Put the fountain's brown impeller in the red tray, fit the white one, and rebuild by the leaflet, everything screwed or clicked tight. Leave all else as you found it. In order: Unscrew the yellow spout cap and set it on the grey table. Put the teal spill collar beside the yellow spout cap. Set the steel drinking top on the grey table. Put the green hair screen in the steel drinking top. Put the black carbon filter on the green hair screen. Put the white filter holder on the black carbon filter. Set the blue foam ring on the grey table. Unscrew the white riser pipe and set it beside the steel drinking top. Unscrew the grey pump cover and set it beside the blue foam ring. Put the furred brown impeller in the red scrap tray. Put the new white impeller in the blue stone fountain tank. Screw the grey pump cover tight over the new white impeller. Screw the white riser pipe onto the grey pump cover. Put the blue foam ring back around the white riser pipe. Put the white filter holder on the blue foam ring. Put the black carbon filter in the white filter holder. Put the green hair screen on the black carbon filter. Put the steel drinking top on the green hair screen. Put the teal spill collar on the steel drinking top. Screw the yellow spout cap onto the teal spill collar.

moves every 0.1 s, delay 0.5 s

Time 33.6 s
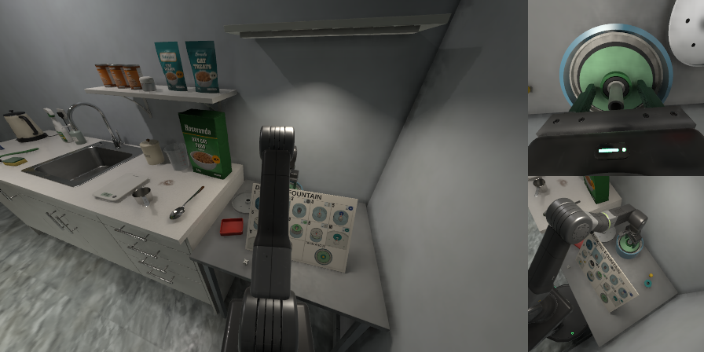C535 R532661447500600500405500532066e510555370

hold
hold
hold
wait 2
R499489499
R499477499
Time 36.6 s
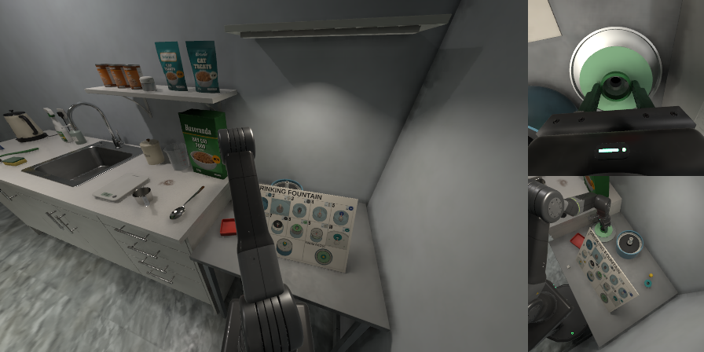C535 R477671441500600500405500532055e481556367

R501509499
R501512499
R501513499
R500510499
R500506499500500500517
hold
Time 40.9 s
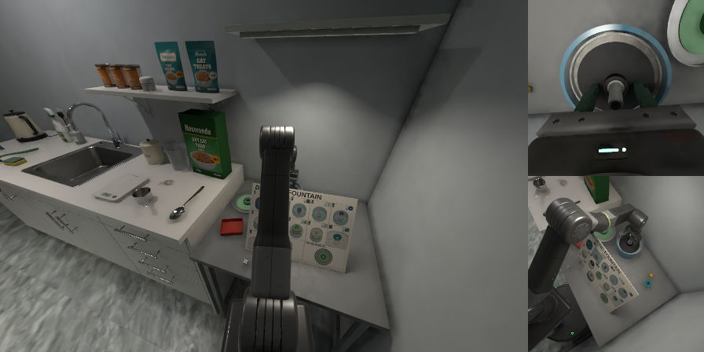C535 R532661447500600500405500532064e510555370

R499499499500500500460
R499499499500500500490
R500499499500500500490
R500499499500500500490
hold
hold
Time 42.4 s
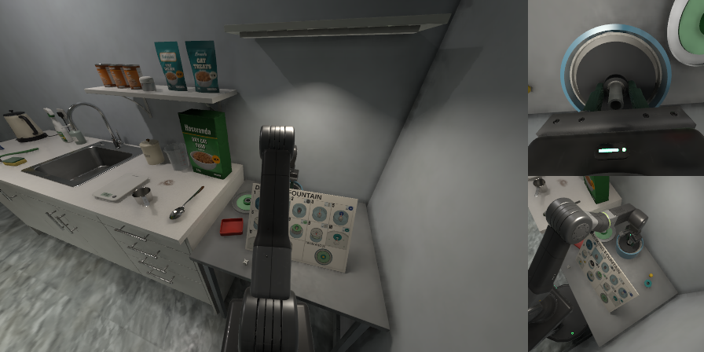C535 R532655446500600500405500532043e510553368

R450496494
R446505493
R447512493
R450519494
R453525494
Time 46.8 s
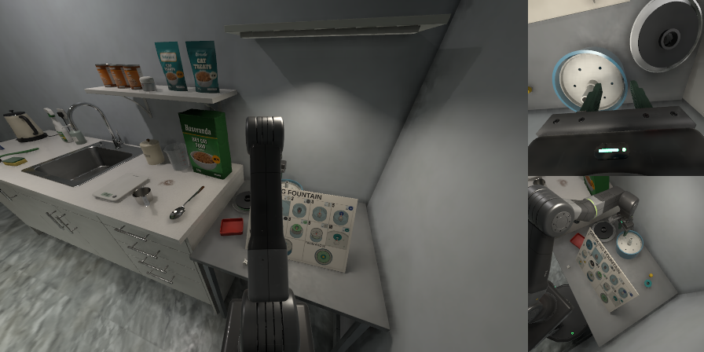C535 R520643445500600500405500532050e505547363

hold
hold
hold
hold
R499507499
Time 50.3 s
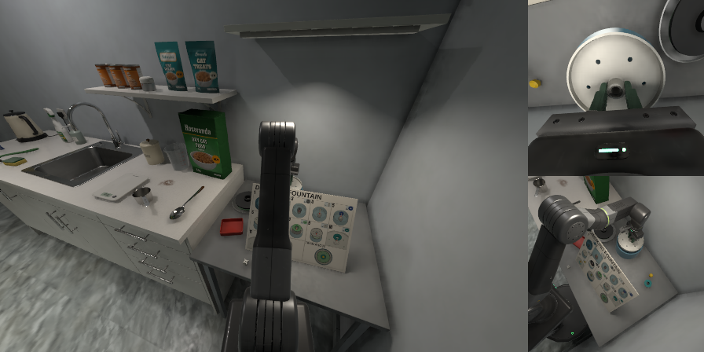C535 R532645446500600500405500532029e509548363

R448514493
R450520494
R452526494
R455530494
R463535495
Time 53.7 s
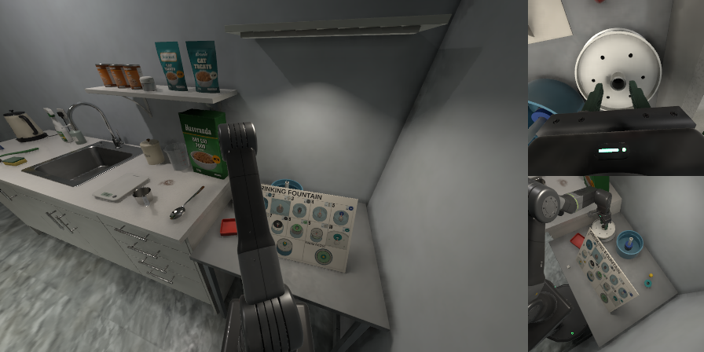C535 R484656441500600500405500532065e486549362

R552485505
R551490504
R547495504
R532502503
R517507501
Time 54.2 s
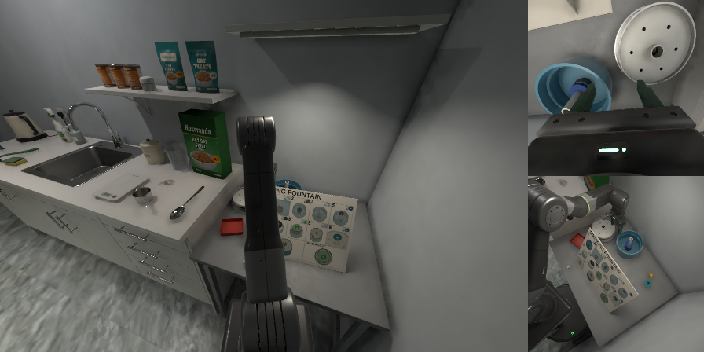C535 R508646444500600500405500532074e499546362

R506505500
hold
hold
hold
hold
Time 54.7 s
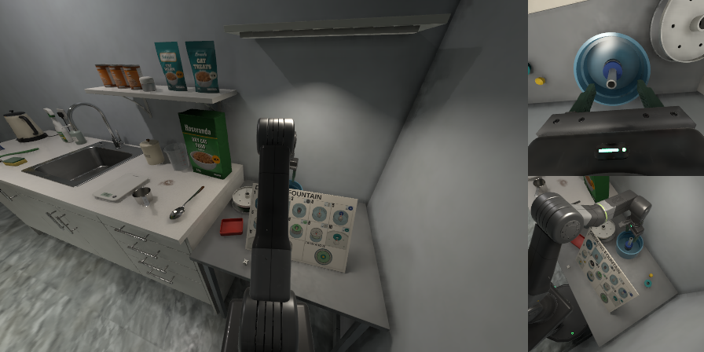C535 R532644447500600500405500532074e509549364

R500509499
R500520499
R500531499
R500538499
R499537498
R499530499
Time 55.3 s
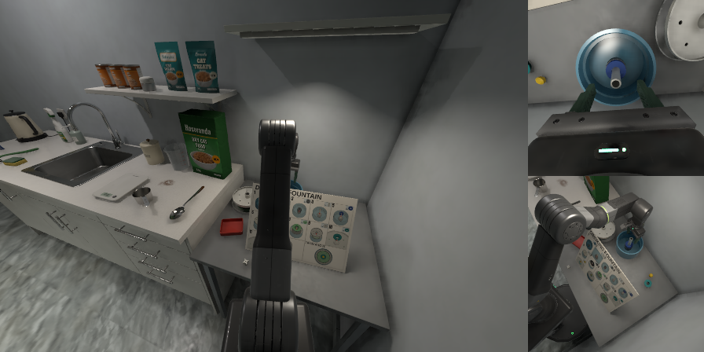C535 R532646447500600500405500532074e510549365

R500519499
R500509499
R500503499
hold
hold
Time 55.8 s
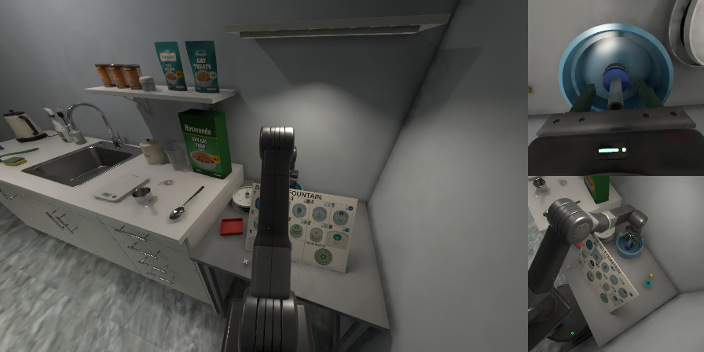C535 R532666446500600499405500532074e510557371

R500499499500500500474
hold
hold
hold
hold
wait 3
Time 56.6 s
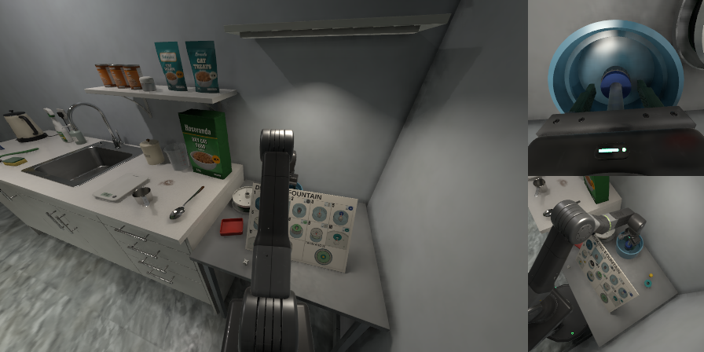C535 R532667447500600500405500532074e510558372

hold
hold
R499489499
R499477499
R500462499
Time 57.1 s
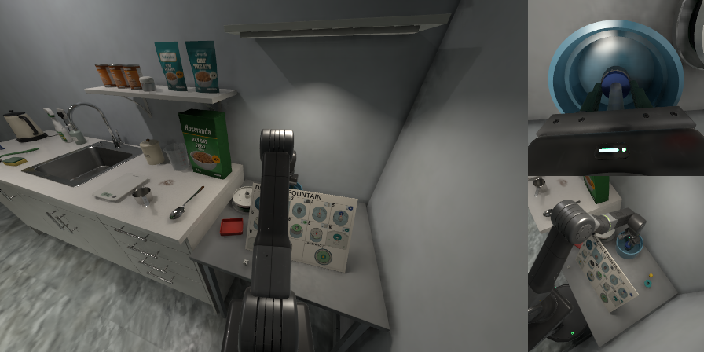C535 R532667447500600500405500532050e510558372

R500452499
R500449499
R500460499
R500481499
hold
hold
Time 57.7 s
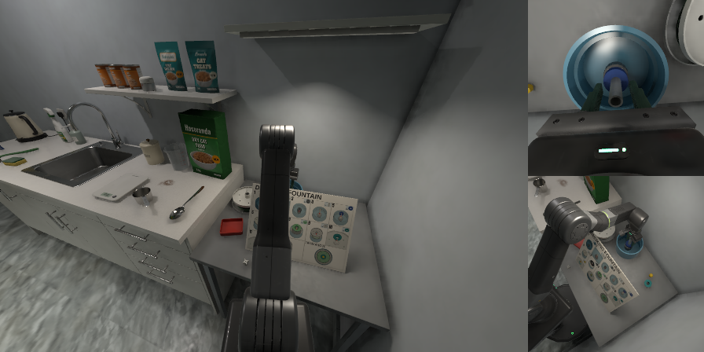C535 R532652446500600500405500532048e510551367

R500505499500500500526
R500510499
R500512499
R500510499
hold
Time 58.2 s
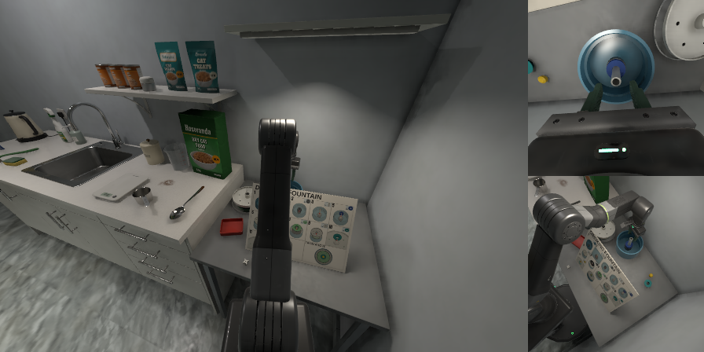C535 R532642447500600500405500532048e509548364

R499501499
hold
hold
hold
hold
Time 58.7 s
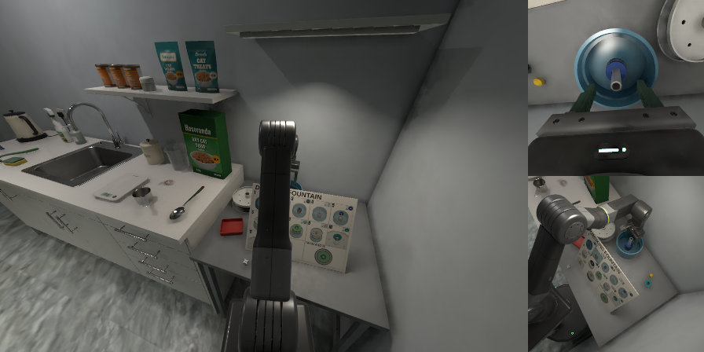C535 R532647446500600500405500532074e510550365

R500508499
R500518499
R500528499
R500534499
R500532499
R500525499
R500516498
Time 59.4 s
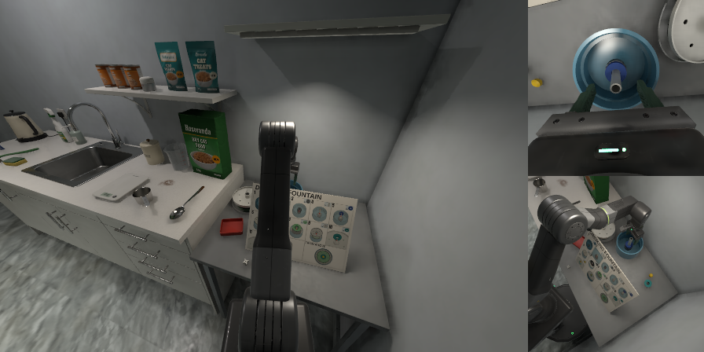C535 R532651447500600500405500532074e510551367

R500508499
R500503499
hold
hold
R499499499500500500474
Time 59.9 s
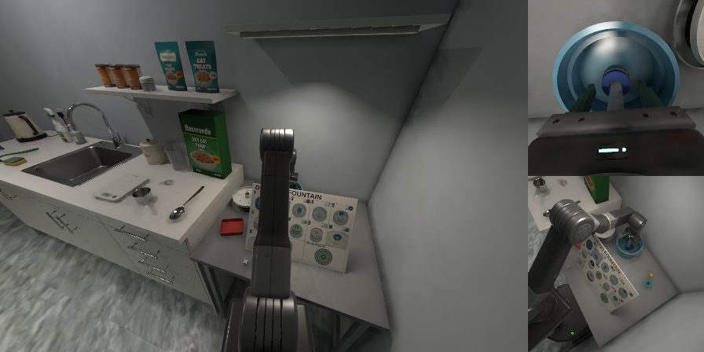C535 R532667446500600500405500532074e510558371

hold
R500499500
hold
R500499499
hold
hold
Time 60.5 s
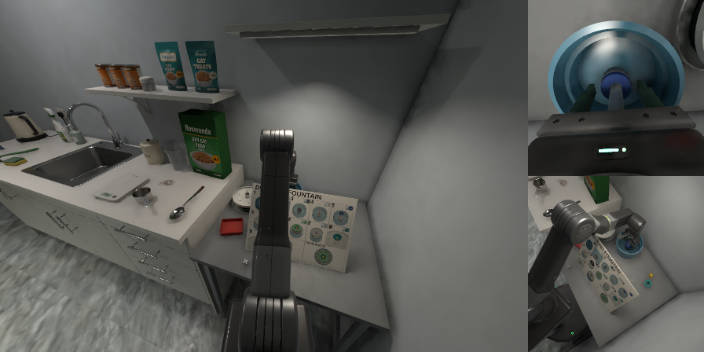C535 R532668446500600499405500532065e510558372

hold
R500491499
R500483499
R500478499
R500476499
R500474499
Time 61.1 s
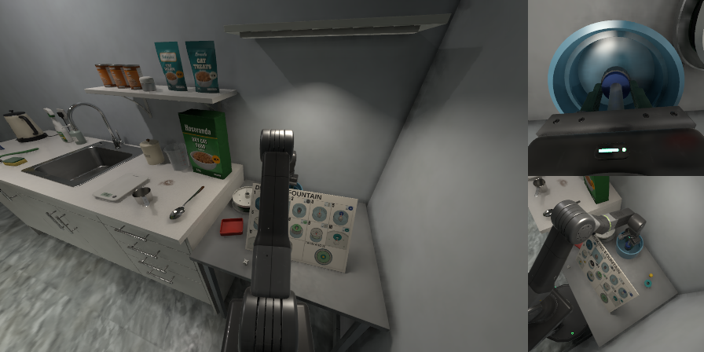C535 R532668446500600499405500532050e510558372

R500475499
R500475499
R500475499
R500473499
R502472499
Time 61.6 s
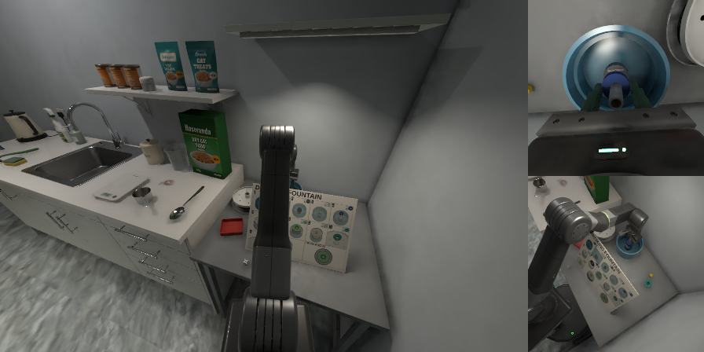C535 R532655446500600500405500532049e510553368

R511477498
R522486497
R535502496
R545515496
R549522495
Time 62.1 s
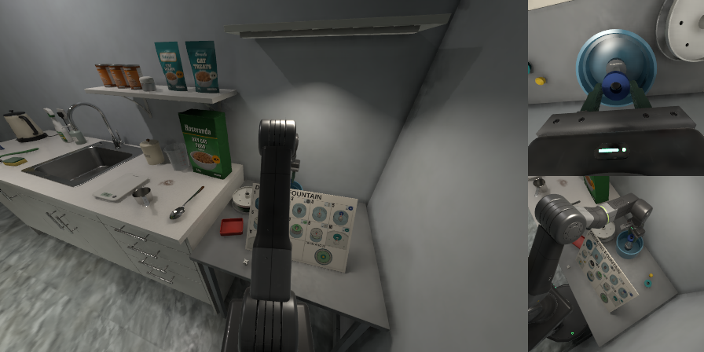C535 R533642446500600500405500532049e510548364

R547524495
R541523496
R534524496
R527532496
R522540497
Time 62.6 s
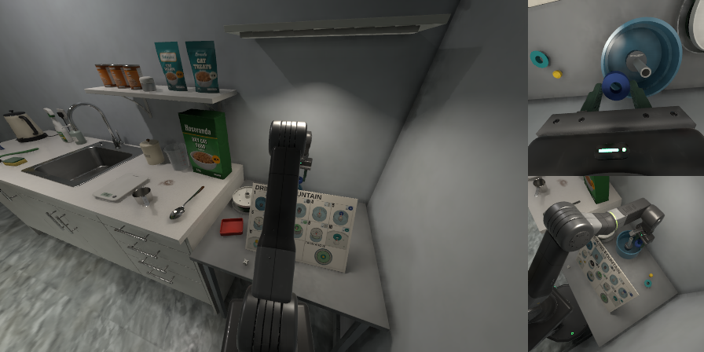C535 R555646444500600499405500532049e520551365

R519544498
R516542498
R510531498
R503519499
R500508499
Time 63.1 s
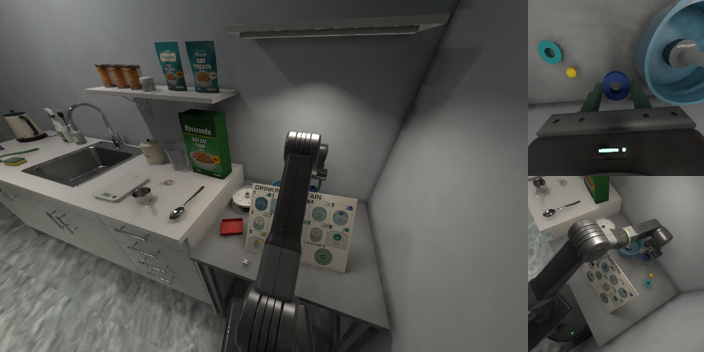C535 R571662443500600499405500532049e531562371

hold
hold
hold
R499499499
hold
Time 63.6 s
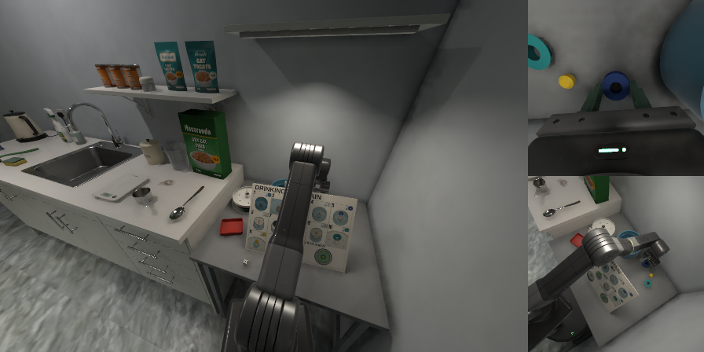C535 R576677443500600499405500532049e535571375

hold
R498499499
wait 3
R500502500499500500500
R500505500498500500500
R500506500
R499505499500500500521
hold
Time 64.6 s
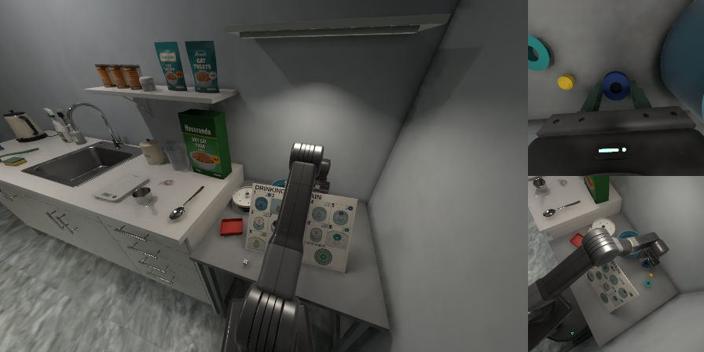C535 R575677443500600500405500532049e534571375

hold
hold
hold
hold
hold
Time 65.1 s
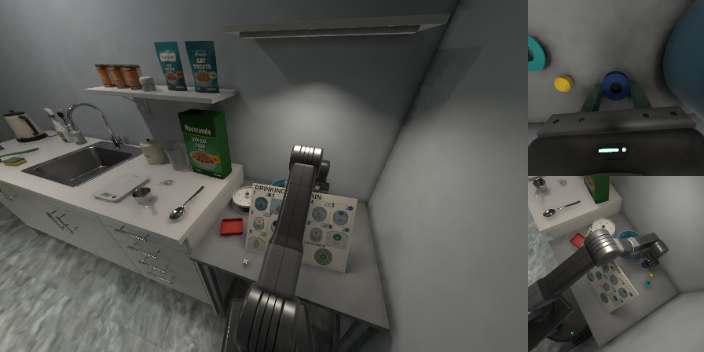C535 R576680443500600498405501532049e535573376

hold
R499490500
R498479500500501500471
R496469499500504500500
R493463499500508500500
R487457500500512500500
R481455501501515500500
R473460501501517500500
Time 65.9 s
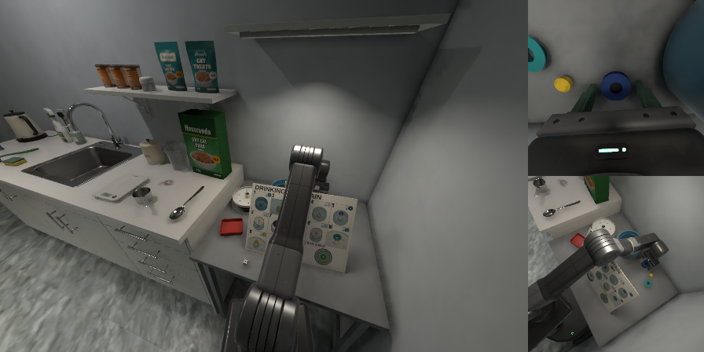C535 R576677443500600498405501532070e534571375

R465466502500517500500
R459473503500517500500
R456477503500517500500
R454482503500517500500
R453487502501516500500
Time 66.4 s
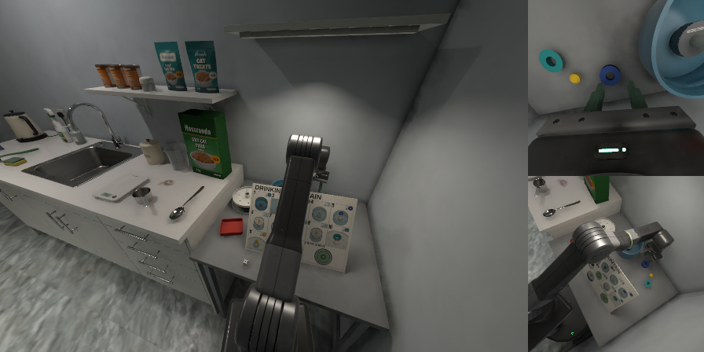C535 R567654444500600499416500554041e528558369

R458493502501515500500
R466497502500513500500
R478503501500508500500
R488507500
R495505499
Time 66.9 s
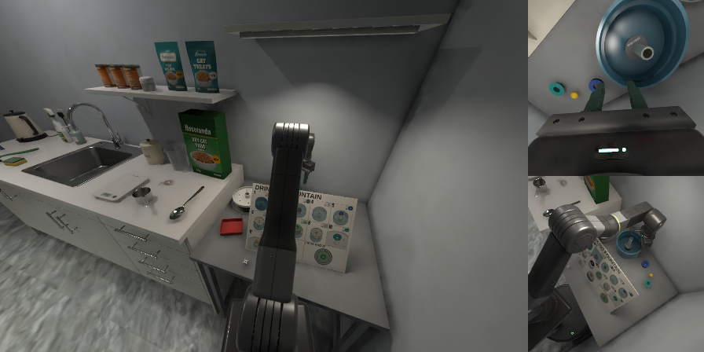C535 R545643446500600499435500576041e515549364

hold
hold
hold
hold
hold
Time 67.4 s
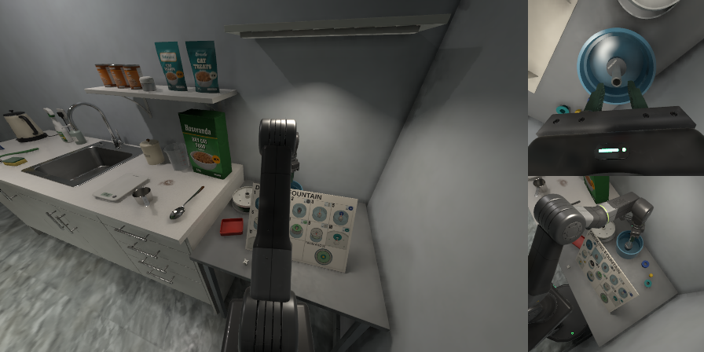C535 R532644446500600500448500586041e509549364

R501499500
hold
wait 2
R500507499
R500516499
R500521498
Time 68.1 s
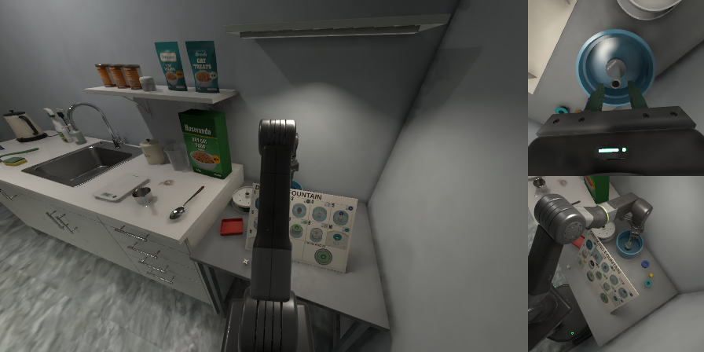C535 R532644447500600500448500586041e510549364

R499520498
R499514498
R500508499
hold
hold
R499499499500500500460
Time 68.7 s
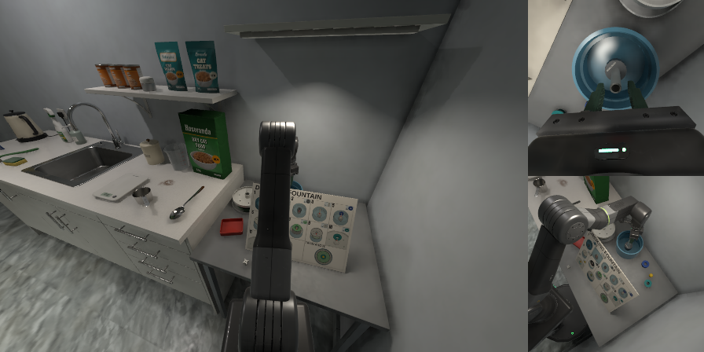C535 R532653446500600500448500586041e510552367

hold
hold
hold
hold
hold
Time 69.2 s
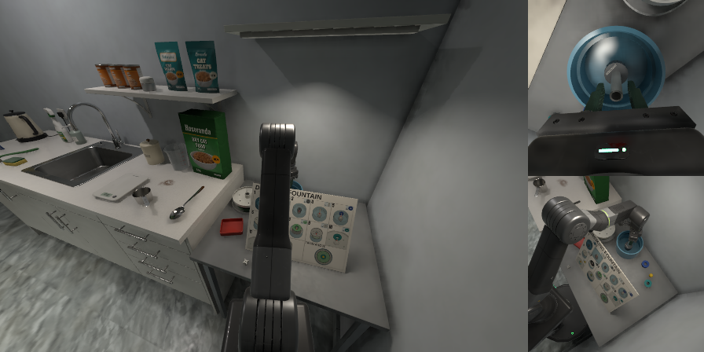C535 R532655446500600500448500586041e510552367

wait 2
R500497500
R500494500
R500490499
R500487499
R500489499
R500489499
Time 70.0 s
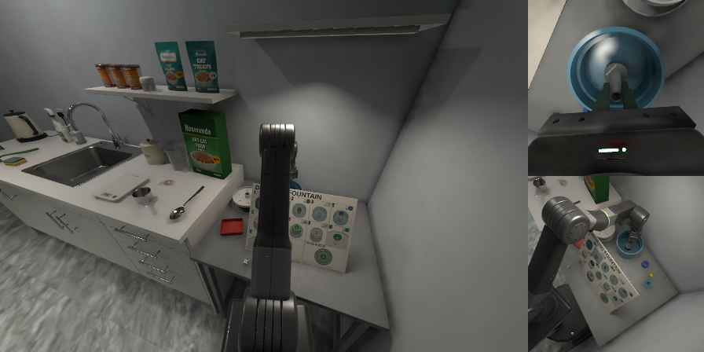C535 R532655446500600500448500586020e510553368

R500493499
R500497499
hold
hold
R499489499
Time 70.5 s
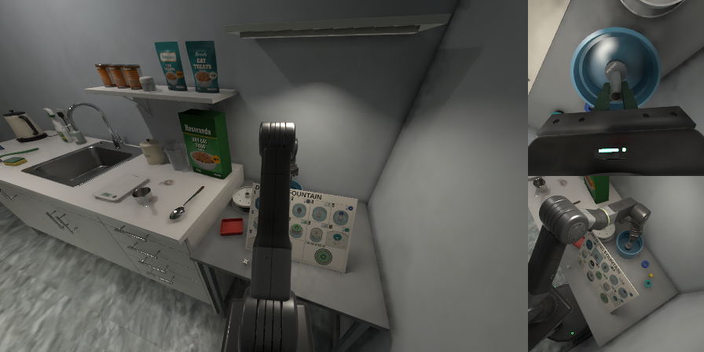C535 R532649447500600500448500586020e510550366

R498479500
R493476502500502500500
R486480506500506500500
R475488512500511500500
R466495517500516500500
R461500520500518500500
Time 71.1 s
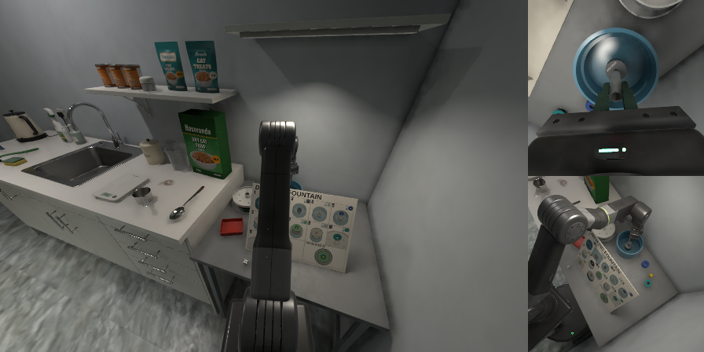C535 R532644447500600500448500586020e509549364

R461503519500518500500
R467510516501518500500
R475519512501518500500
R484531508501518501500
R491539504500517501500
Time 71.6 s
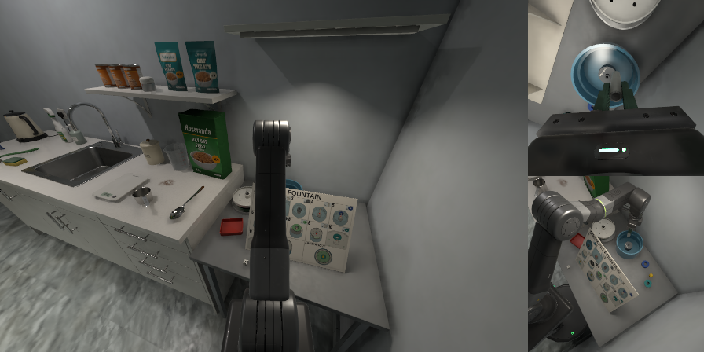C535 R519639453500600499466501594020e502552367

R494537502500515500500
R496530501501512500500
R498522500501507500500
R500516499
R500508499
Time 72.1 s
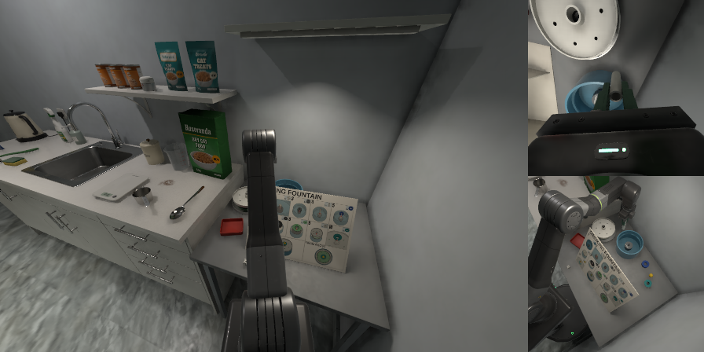C535 R505650461500600500501500600020e496562374

R500502499
hold
hold
R501503499
R501506499
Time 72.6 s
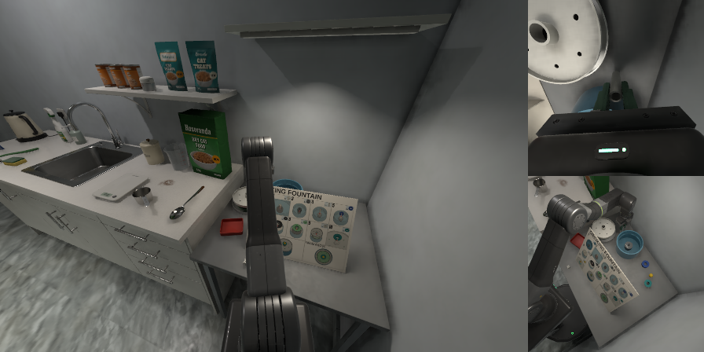C535 R504664461500600500515500599020e495567377

R500506499
R500504499500500500517
hold
hold
hold
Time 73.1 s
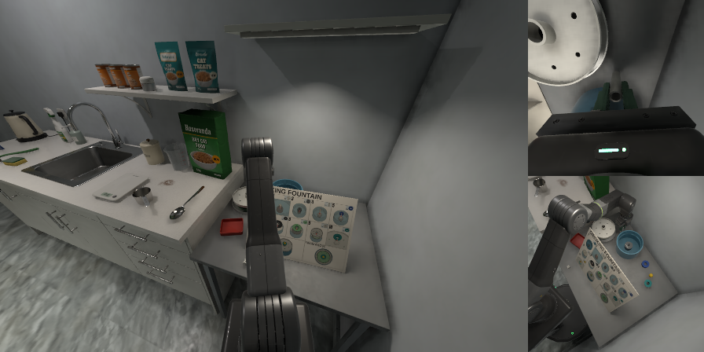C535 R504666461500600500515500599020e495567378

hold
hold
hold
hold
R500489499
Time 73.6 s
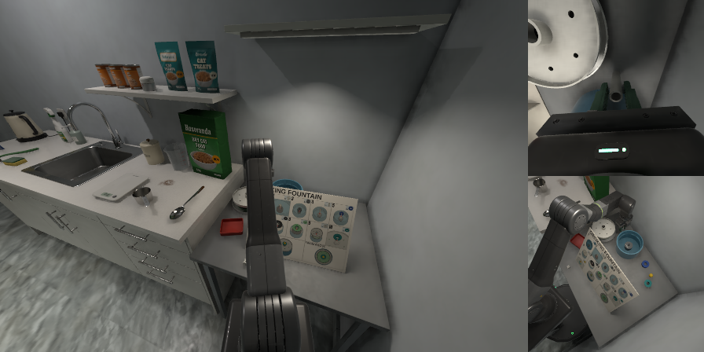C535 R504667461500600500515500599037e495568378

R501479499
R503471498
R506471496500501500539
R508478495500506500500
R510489494500511500500
R513495493500515500500
R517498490500517500500
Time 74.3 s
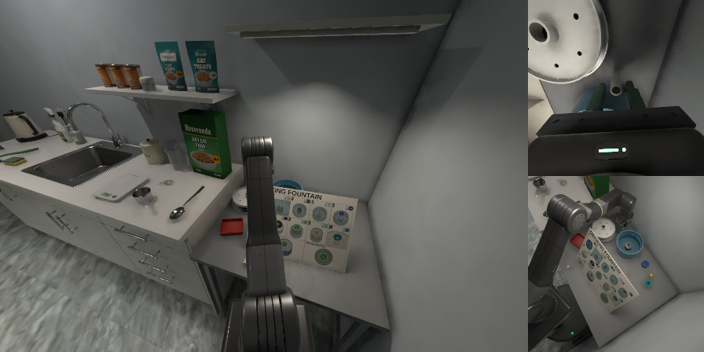C535 R504660461500600500515500599037e495564376

R519499489500518500500
R520498489500518500500
R520498489500518500500
R520499488500518500500
R519499488500518500500
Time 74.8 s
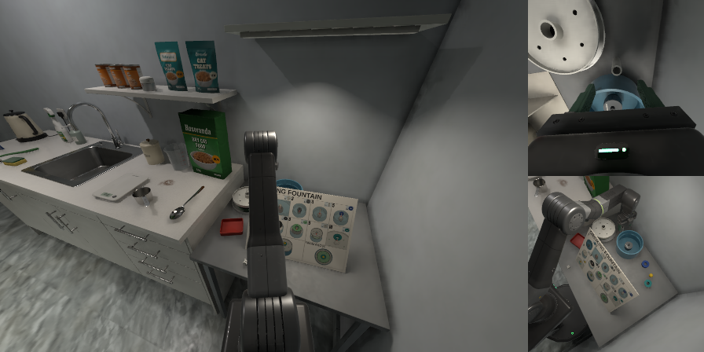C535 R511654458500600500537500593076e499559373

R519499489500518500500
R519500489500517500500
R517499490500517500500
R513499492500516500500
R510501494500512499500
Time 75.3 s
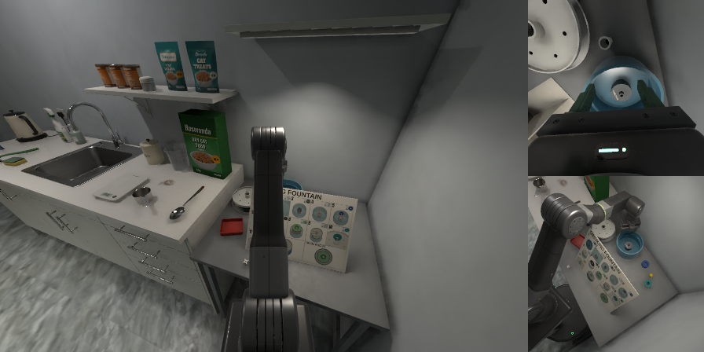C535 R522653452500600500567500575076e505555370

R509505495500507499500
R507508495
R504506497
hold
R500499499
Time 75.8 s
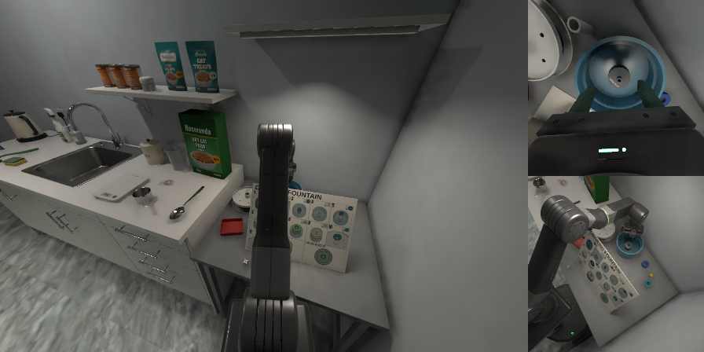C535 R530654448500600500586500551076e509553368

hold
R500500499
R500507499
R499515499
R499525499
R500532499
R500530499
